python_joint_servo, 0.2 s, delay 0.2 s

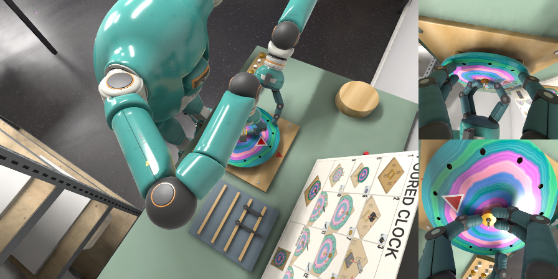R joints 114 65 -75 132 -83 86 68, 369 -114 894, 2 0 -100, -91 -42 -2, 16, tips 0 -18 128, 12 14 130, -12 16 130. L joints 104 62 -71 129 -86 48 90, 375 -35 909, -4 -64 -77, 100 0 -5, 110, tips 0 64 145, 12 -63 146, -12 -62 147. Torso joints 390. Base. Camera 489 -436 1594, -27 33 -90, 88 46 -10
right.servo_j([1.984, 1.129, -1.301, 2.308, -1.441, 1.496, 1.193])
right.gripper.move(0.016)
right.move_thumb(0.000, -0.018, 0.128)
right.move_index(0.012, 0.014, 0.130)
right.move_middle(-0.012, 0.016, 0.130)
left.servo_j([1.811, 1.079, -1.241, 2.244, -1.505, 0.842, 1.573])
left.gripper.move(0.110)
left.move_thumb(0.000, 0.064, 0.145)
left.move_index(0.012, -0.063, 0.146)
left.move_middle(-0.012, -0.062, 0.147)
torso.move(0.390)
base.move(0.000, 0.000, 0.000)

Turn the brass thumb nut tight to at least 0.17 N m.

right.servo_j([2.032, 1.132, -1.356, 2.303, -1.421, 1.463, 2.090])
right.gripper.move(0.001)
right.move_thumb(0.000, -0.011, 0.125)
right.move_index(0.012, 0.008, 0.127)
right.move_middle(-0.012, 0.011, 0.128)
left.servo_j([1.809, 1.077, -1.244, 2.242, -1.504, 0.843, 1.575])
left.gripper.move(0.108)
left.move_thumb(0.000, 0.062, 0.146)
left.move_index(0.012, -0.062, 0.147)
left.move_middle(-0.012, -0.063, 0.147)
